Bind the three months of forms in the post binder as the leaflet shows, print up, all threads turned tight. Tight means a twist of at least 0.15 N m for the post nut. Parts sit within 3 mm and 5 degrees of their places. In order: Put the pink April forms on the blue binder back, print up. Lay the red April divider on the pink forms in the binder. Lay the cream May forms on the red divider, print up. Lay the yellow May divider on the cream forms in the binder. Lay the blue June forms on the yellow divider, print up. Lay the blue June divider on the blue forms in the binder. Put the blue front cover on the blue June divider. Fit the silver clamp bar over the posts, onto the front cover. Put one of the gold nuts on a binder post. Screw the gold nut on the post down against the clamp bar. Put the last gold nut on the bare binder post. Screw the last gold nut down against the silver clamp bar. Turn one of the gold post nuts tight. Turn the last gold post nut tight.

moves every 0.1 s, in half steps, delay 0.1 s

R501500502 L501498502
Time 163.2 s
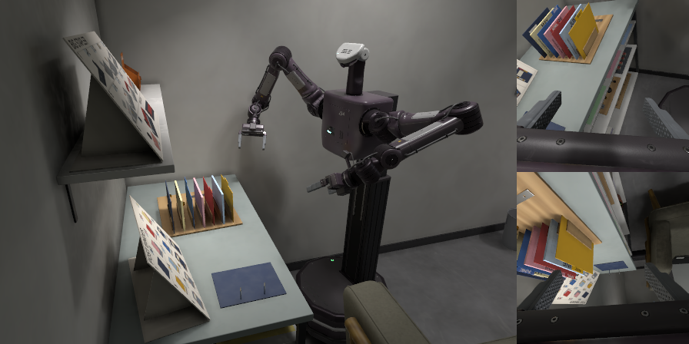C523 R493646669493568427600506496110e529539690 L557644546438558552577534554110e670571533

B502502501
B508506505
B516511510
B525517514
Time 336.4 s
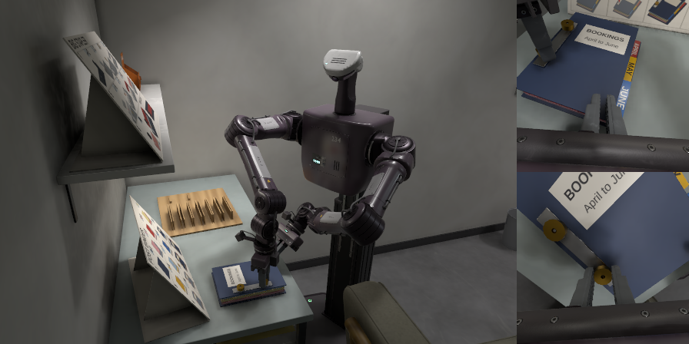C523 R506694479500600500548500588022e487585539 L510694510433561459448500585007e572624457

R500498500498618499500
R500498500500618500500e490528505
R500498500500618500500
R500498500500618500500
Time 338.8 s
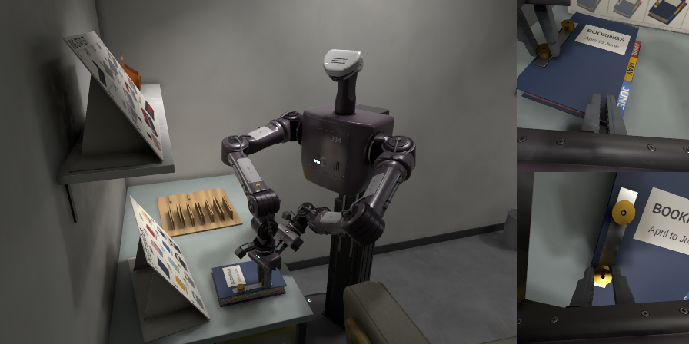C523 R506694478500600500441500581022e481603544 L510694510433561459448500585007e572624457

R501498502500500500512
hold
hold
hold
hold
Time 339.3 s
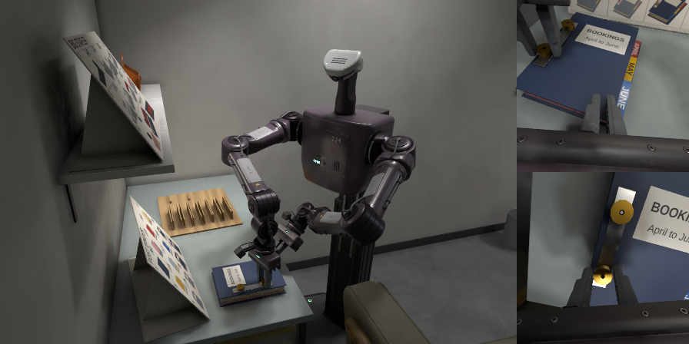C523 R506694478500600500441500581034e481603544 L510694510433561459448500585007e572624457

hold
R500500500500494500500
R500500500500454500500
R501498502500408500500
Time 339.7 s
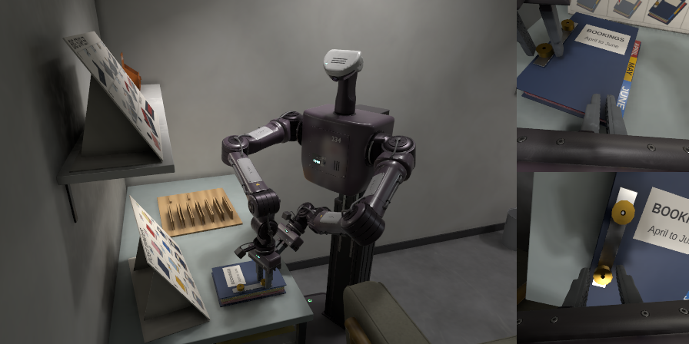C523 R506694478500600500436500577034e481603544 L510694510433561459448500585007e572624457

R501498502500388500500e506468493
R499500502500384500500
R499498502500382500500
R501498502500382500500e509464490
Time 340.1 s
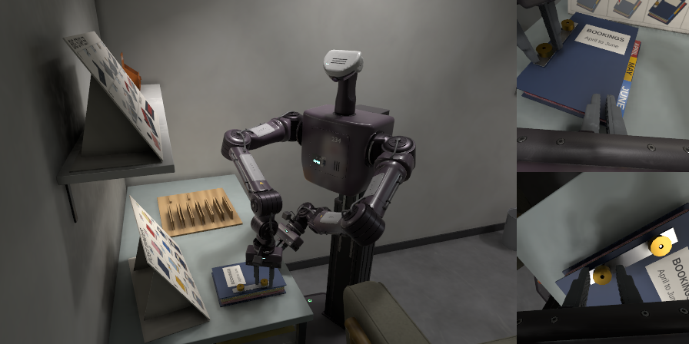C523 R506694478500600500400500504034e482597542 L510694510432561459448500585007e572624457

R502498501500382500500
R500498500500382500500
R501500502498382499500e515468490
R501500502498382499500
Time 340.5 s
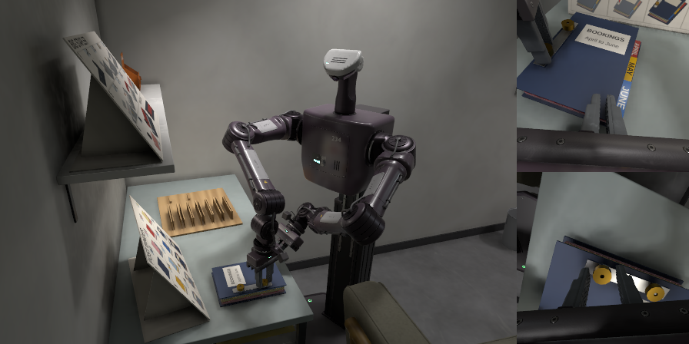C523 R506694478500600500435500424034e485590540 L510694510433561459448500585007e572624457

R499498502500382500500
R500498500500382500500e525466486
R500498500500382500500e520476489
R501498502500382500500e510490495
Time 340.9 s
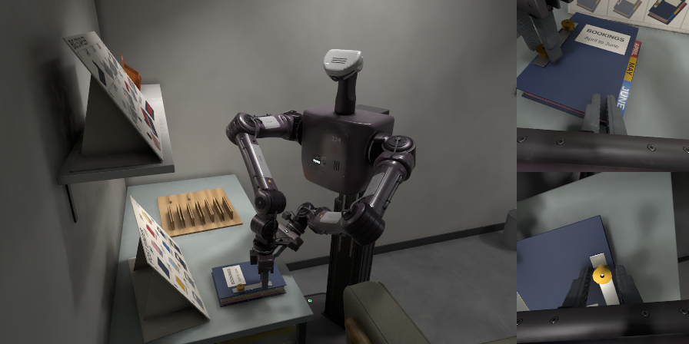C523 R506694478500600500519500402034e489582538 L510694510433561459448500585007e572624457

R501500502500382500500e502498499
R499500502498382499500e500500500
R499500502500382500500e500502500
R499498502500382500500e500502500
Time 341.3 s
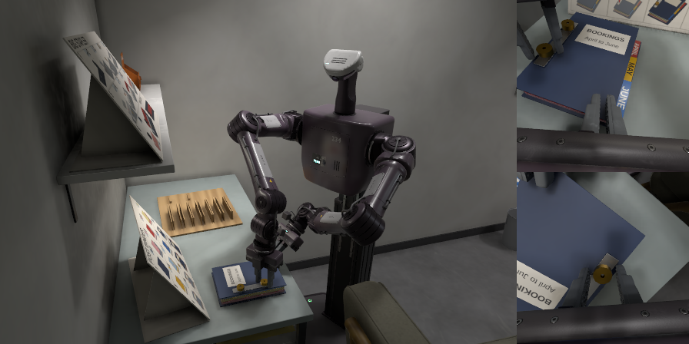C523 R506695478500600500589500454034e490580537 L510694510433561459448500585007e572624457

R501498502500382500500e503502497
R501498502500382500500e500500500
R501500502500382500500e501504498
R499500502500382500500e501504498
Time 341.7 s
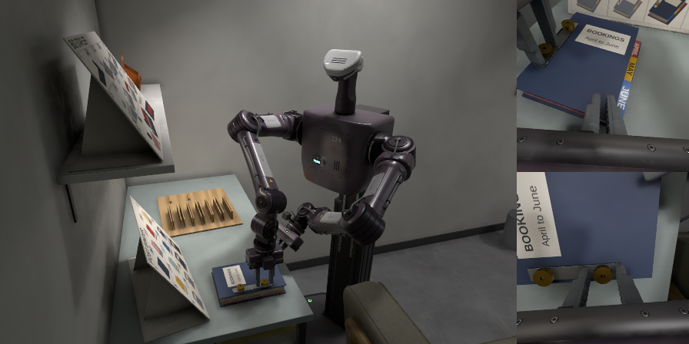C523 R506694478500600500592500540034e490579537 L510694510433561459448500585007e572624457

R500498500500382500500e500502500
R500498500500382500500e500502500
R499500502500382500500e502500499
R499500502500382500500
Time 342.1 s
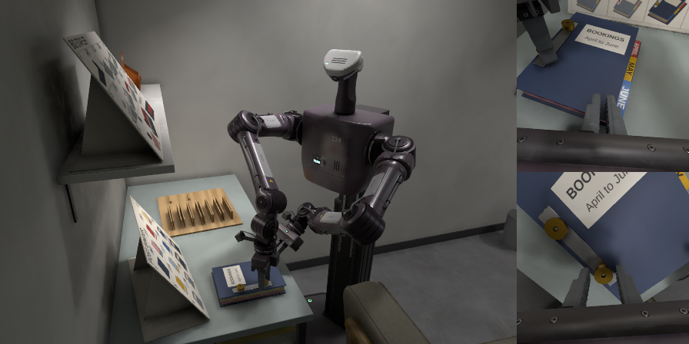C523 R506694478500600500526500597034e490580537 L510694510433561459448500585007e572624457

R501498502500382500500
R502496501500388500466
R501498502500426500500
R499500502
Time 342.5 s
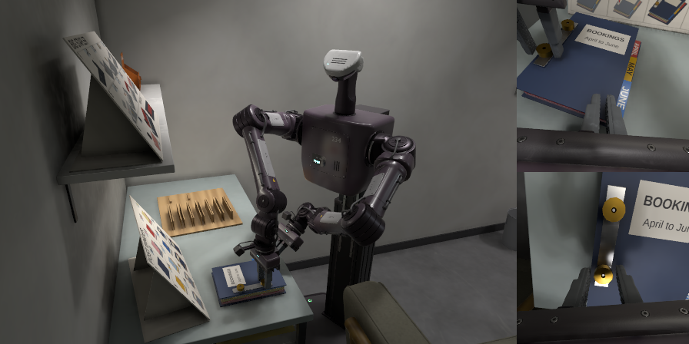C523 R506694478500600500445500584034e495574536 L510694510432561459448500585007e572624457

hold
hold
R500500500500500500500
R500500500500506500500
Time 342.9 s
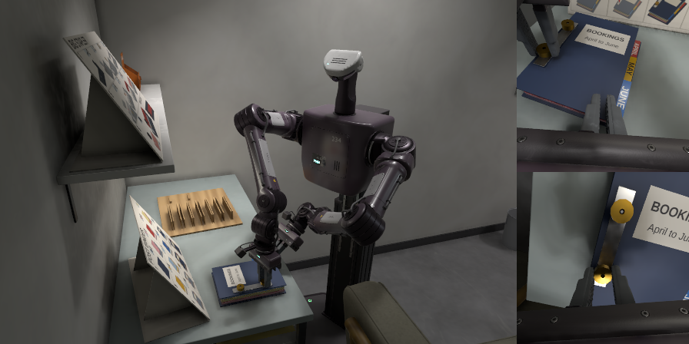C523 R506694479500600500441500581022e496574535 L510694510433561459448500585007e572624457

R500500500500546500500
R500500500500592500500
R500500500498614499500e458546517
R500500500498618499500
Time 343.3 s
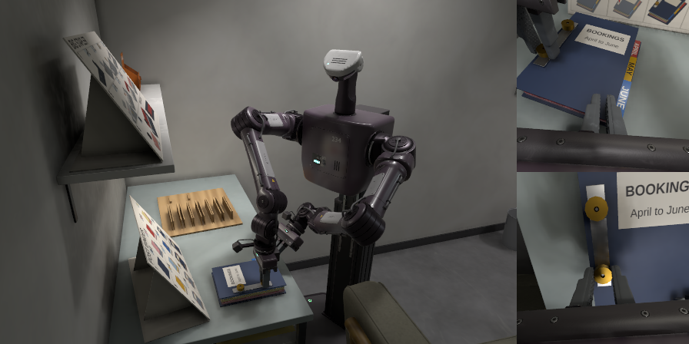C523 R506694479500600500482500598022e493576536 L510694510433561459448500585007e573624457

R500500500498620499500
R500500500498620499500
R500500500500618500500
R499500502500618500500
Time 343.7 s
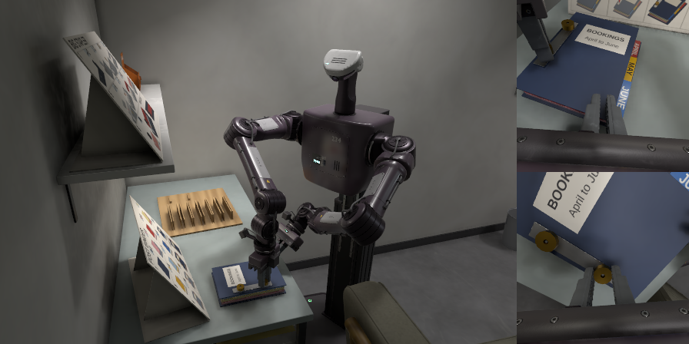C523 R506694478500600500566500575022e487586539 L510694510433561459448500585007e572624457

R499498502498618499500
R499498502498618499500
R499498502500618500500e493528504
R499498502500618500500
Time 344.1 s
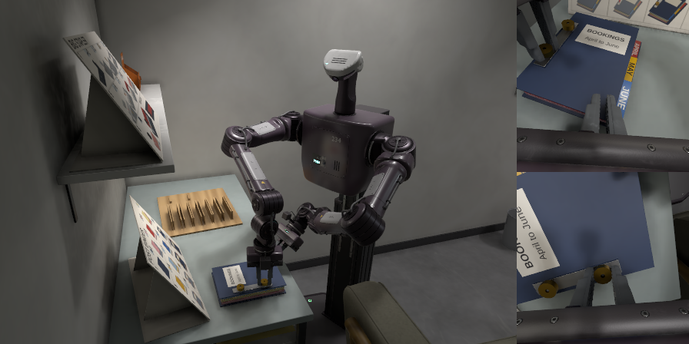C523 R506694478500600500600500495022e483594542 L510694510433561459448500585007e572624457

R499498502500618500500e496522505
R499498502500618500500e500506500
R500498500500618500500e504496495
R500498500500618500500e502500499
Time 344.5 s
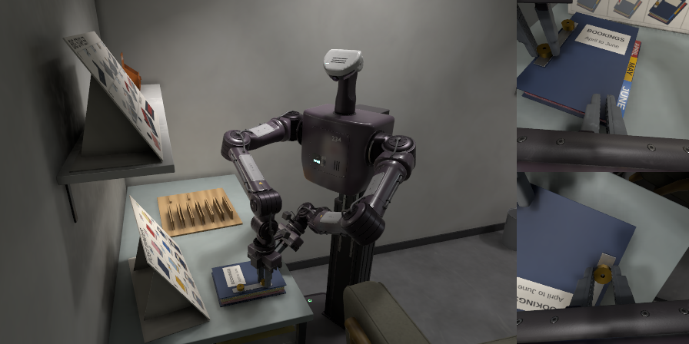C523 R506694478500600500558500419022e482598543 L510694510433561459448500585007e572624457

R500498500500618500500e502500501
R499498502500618500500e501500498
R499498502500618500500e500502500
R500498500500618500500e503498497
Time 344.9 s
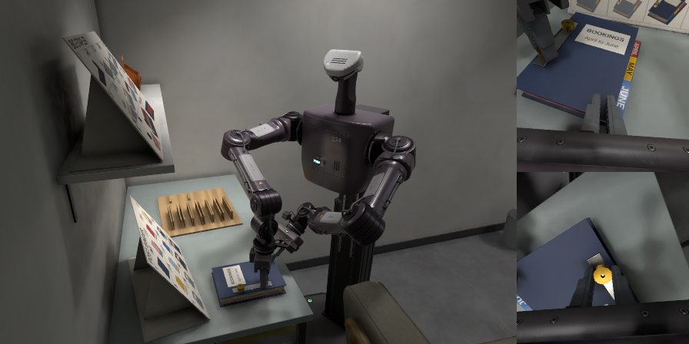C523 R506694479500600500473500404022e482597543 L510694510433561459448500585007e572624457

R500498500500618500500e504498495
R500498500500618500500e503500497
R500498500500618500500e502502494
R500498500500618500500e502502494
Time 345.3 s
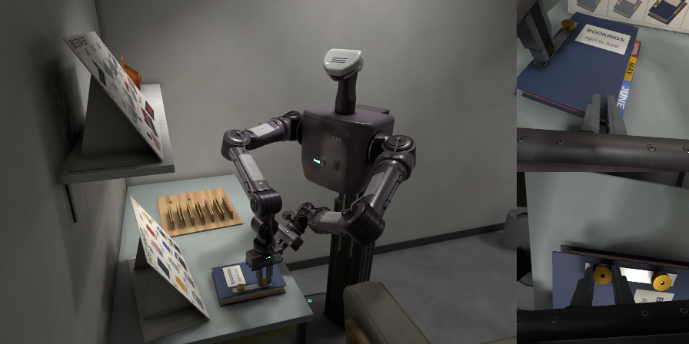C523 R506694479500600500408500461022e482597543 L510694510433561459448500585007e572624457

R500498500500618500500e501506496
R500498500500618500500
R500498500500618500500e499528504
R500498500500614500500
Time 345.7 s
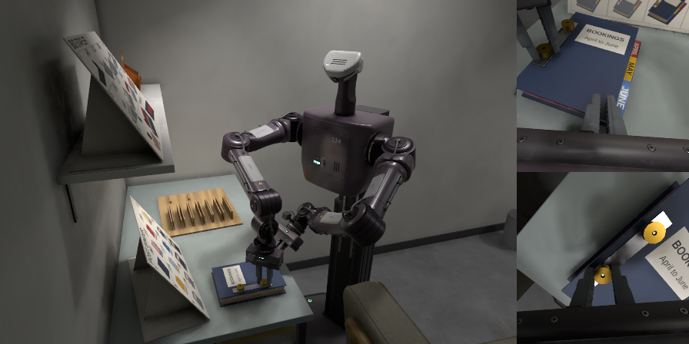C523 R506694479500600500412500548022e482599543 L510694510432561459448500585007e573625456

R500498500500574500500
R500498500500528500500
hold
hold
